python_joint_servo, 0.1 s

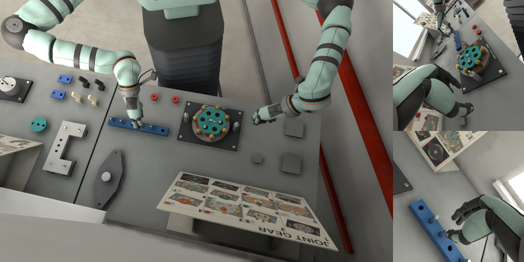R joints 77 68 -86 128 65 -87 123, 456 -195 80, 0 1 -100, 99 -13 0, 19, tips 13 23 105, 20 55 105, 6 55 105. L joints 73 60 -67 77 143 -79 -44, 539 204 120, 0 0 -100, 0 100 0, 22, tips 13 -15 104, 13 -63 105, 5 -37 63. Torso joints 270. Base. Camera 851 -31 924, -36 2 -93, 14 99 -3
right.servo_j([1.349, 1.184, -1.497, 2.226, 1.133, -1.513, 2.141])
right.gripper.move(0.019)
right.move_thumb(0.013, 0.023, 0.105)
right.move_index(0.020, 0.055, 0.105)
right.move_middle(0.006, 0.055, 0.105)
left.servo_j([1.281, 1.043, -1.166, 1.346, 2.498, -1.374, -0.773])
left.gripper.move(0.022)
left.move_thumb(0.013, -0.015, 0.104)
left.move_index(0.013, -0.063, 0.105)
left.move_middle(0.005, -0.037, 0.063)
torso.move(0.270)
base.move(0.000, 0.000, 0.000)

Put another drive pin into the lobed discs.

right.servo_j([1.327, 1.186, -1.507, 2.220, 1.116, -1.523, 2.166])
right.gripper.move(0.020)
right.move_index(0.020, 0.056, 0.106)
left.servo_j([1.282, 1.043, -1.166, 1.345, 2.498, -1.374, -0.773])
left.move_thumb(0.013, -0.016, 0.105)
